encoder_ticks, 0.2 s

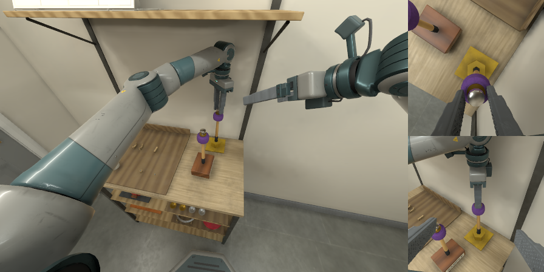R joints 83 48 -43 140 -106 89 62, 538 -139 1302, 67 45 -59, 47 -87 -14, 128. L joints 93 2 -79 49 -95 100 171, 753 -3 1120, -1 0 -100, 83 56 0, 36. Torso joints 778. Base. Camera 139 7 1508, 72 8 -69, 11 -99 0
2990,2592,1554,3644,844,3060,2757,128,3110,2065,1144,2601,972,3189,3994,36,778,0,0,2048

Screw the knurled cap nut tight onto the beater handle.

2990,2592,1554,3644,844,3060,2757,128,3112,2066,1142,2602,975,3190,3881,0,778,0,0,2048
